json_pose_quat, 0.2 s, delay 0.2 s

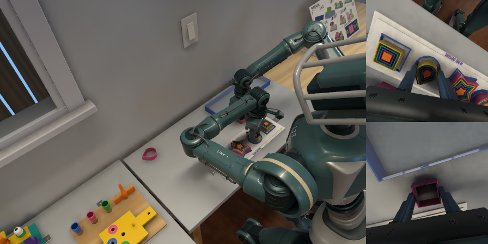R 448 -93 25, 0 0 -100, -6 -100 0, 53. L 325 -35 36, -1 0 -100, -28 96 0, 44. Base. Camera -140 649 963, 57 -40 -71, -66 -75 -10
{"right": {"position": [0.448, -0.093, 0.025], "rotation": [0.002, 1.000, -0.030, -0.002], "gripper": 0.053}, "left": {"position": [0.325, -0.035, 0.036], "rotation": [0.004, 0.142, -0.990, 0.000], "gripper": 0.044}, "base": [0.000, 0.000, 0.000]}

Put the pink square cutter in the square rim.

{"right": {"position": [0.449, -0.093, 0.025], "rotation": [0.001, 1.000, -0.030, -0.001], "gripper": 0.049}, "left": {"position": [0.325, -0.035, 0.033], "rotation": [0.004, 0.142, -0.990, 0.001], "gripper": 0.059}}
